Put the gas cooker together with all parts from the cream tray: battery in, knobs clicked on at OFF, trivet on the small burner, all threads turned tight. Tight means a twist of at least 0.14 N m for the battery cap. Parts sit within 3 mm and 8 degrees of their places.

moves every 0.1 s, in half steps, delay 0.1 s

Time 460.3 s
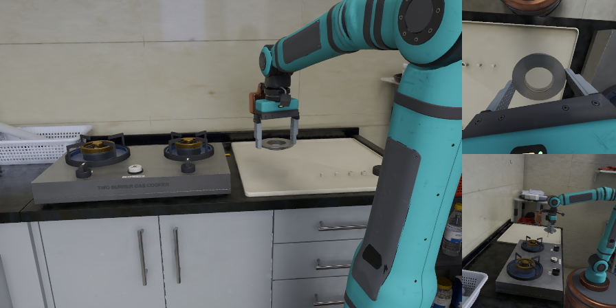C517 R524566496501600501406501465099

R348444542
R344458544
R342468544
R340480544
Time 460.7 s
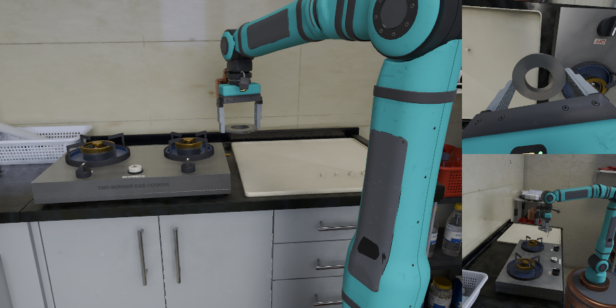C517 R498558504501600501406501465099

R342488544
R356502540
R376516535
R413526525
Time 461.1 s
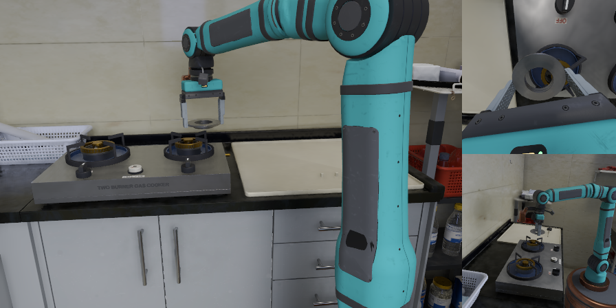C517 R472558511501600500406501465099

R447530515
R476520507
hold
R498500500
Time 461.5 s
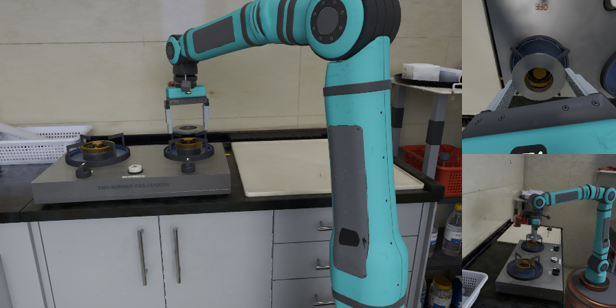C517 R465562513500600500406500465099

hold
hold
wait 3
R506494498
hold
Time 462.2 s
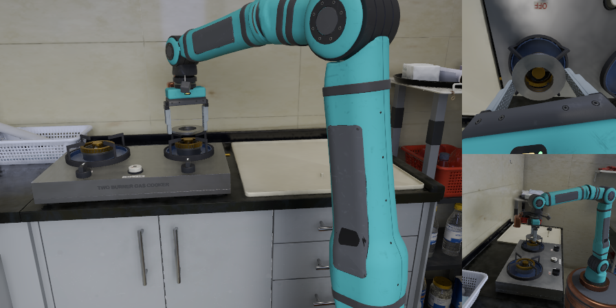C517 R465563513500600500406500465099

hold
hold
hold
R502498498
R502502498
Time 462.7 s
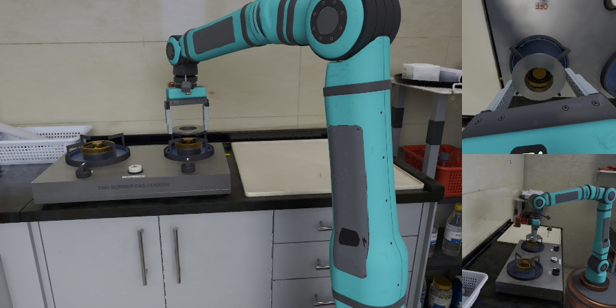C517 R465562513500600500406500465099

R502506500
R502508500
R502508500
R502508498
